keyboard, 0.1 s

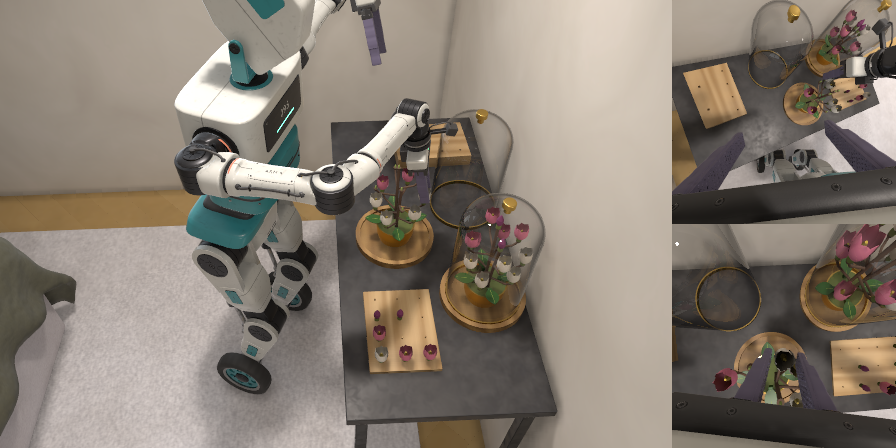R 219 1107 1076, 20 98 -4, -17 0 -99, 39. L 103 891 1386, 21 90 -37, -16 -34 -93, 128. Base. Camera 1336, -1 75 66, 100 1 0

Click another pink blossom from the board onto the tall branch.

R> r15
